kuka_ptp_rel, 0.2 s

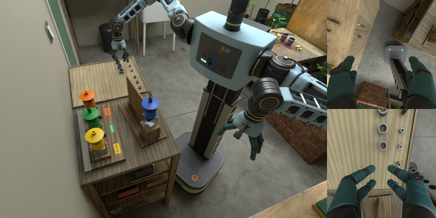R joints 49 122 -87 104 -74 55 1, 202 -606 981, 0 1 -100, -92 40 0, 25, tips 19 -21 131, 19 21 131, -19 21 131, -19 -21 131. L joints 90 80 -73 133 -78 103 -36, 341 277 1153, 0 0 -100, 0 -100 0, 112, tips 19 66 131, 19 -66 131, -19 -66 131, -19 66 131. Torso joints 803. Base. Camera 808 335 1708, -51 -45 -74, -70 71 5

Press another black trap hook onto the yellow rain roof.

R: PTP_REL {A1 3.42, A2 0.33, A3 -7.13, A4 -6.25, A5 3.30, A6 -1.64, A7 -9.35}
R: GRIP(25.5)
L: PTP_REL {A1 -0.06, A2 0.02, A3 -0.06, A4 0.01, A5 -0.08, A6 -0.08, A7 -0.02}
